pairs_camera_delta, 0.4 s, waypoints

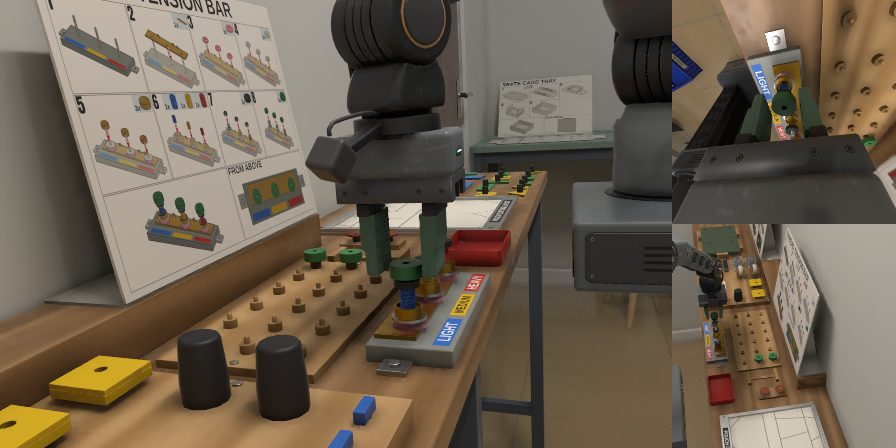R 58 28 516, 8 98 19, -92 0 38, 36. Camera 202, -8 -98 -19

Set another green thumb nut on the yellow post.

position x=-6 y=-18 z=+26 rotation rx=-1.0 ry=-12.5 rz=-2.4
